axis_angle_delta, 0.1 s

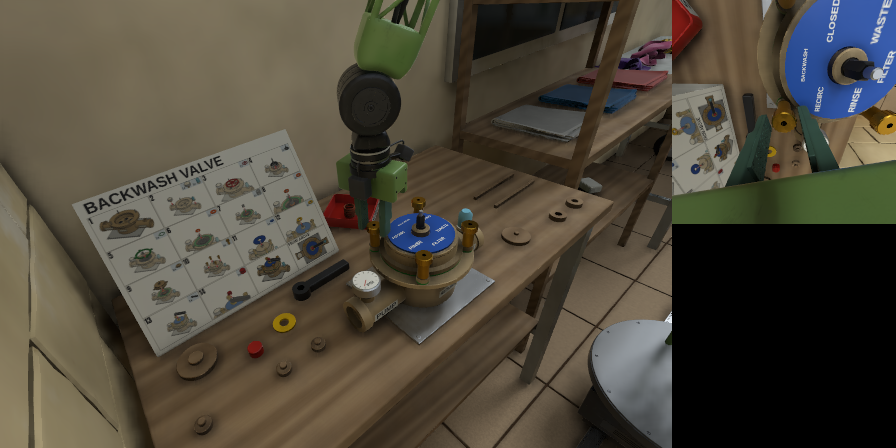R 887 38 137, 0 0 -100, -81 59 0, 36. Base. Camera 911 567 529, 7 -82 -57, -99 -1 -11

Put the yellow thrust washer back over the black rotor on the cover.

position: 0.0 0.1 1.5; gripper: 5.1
base: 0.0 0.0 0.0
